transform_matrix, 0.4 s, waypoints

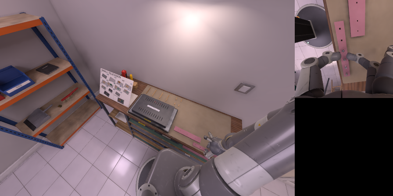R 364 -142 899, 4 10 -99, 98 -20 2, 13, tips 0 -20 158, 30 125 157, 0 17 160, -30 125 156. Base. Head 28 52. Camera 6 192 1743, 54 29 -79, 47 -88 0
matrix: 0.199 0.979 0.042 0.364 0.974 -0.202 0.098 -0.142 0.105 0.021 -0.994 0.899; gripper: 0.013; thumb: 0.000 -0.020 0.158; index: 0.030 0.125 0.157; middle: 0.000 0.017 0.160; ring: -0.030 0.125 0.156
base: 0.000 0.000 0.000
head: 0.488 0.907

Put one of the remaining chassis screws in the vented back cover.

matrix: 0.199 0.979 0.042 0.364 0.974 -0.202 0.099 -0.145 0.105 0.021 -0.994 0.877; index: 0.030 0.124 0.157; ring: -0.030 0.124 0.157
head: 0.485 0.907
